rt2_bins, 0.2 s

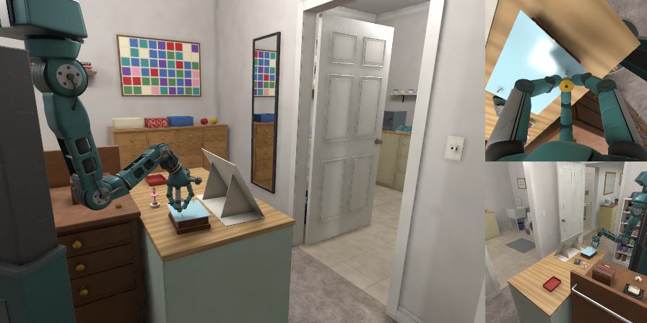R 422 -142 106, 0 0 -100, -81 59 0, 19, tips 0 -17 152, 16 9 152, -15 9 152. Base. Camera -525 -694 545, 93 29 -23, 30 -96 1

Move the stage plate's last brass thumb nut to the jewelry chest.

0 123 158 130 128 129 133 247 128 128 128 128 128 128 128 128 128 128 128 128
